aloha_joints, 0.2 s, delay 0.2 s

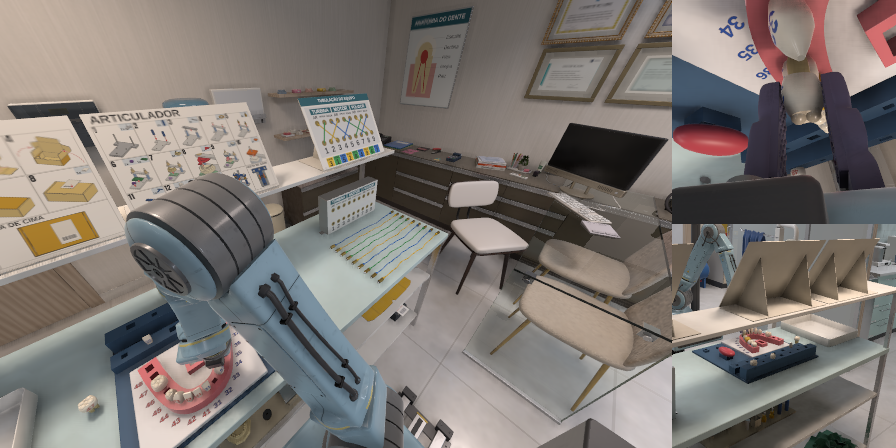R joints -33 22 -9 138 -54 9 -79, 424 137 94, 32 -3 -95, 44 89 12, 20. Torso joints 510. Base. Camera 5 124 697, 61 -57 -56, -68 -73 0
[-0.572, 0.377, -0.153, 2.403, -0.950, 0.157, -1.378, 0.28, 0.510, 0.000, 0.000, 0.000]

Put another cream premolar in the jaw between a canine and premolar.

[-0.582, 0.394, -0.167, 2.401, -0.960, 0.145, -1.371, 0.00, 0.510, 0.000, 0.000, 0.000]
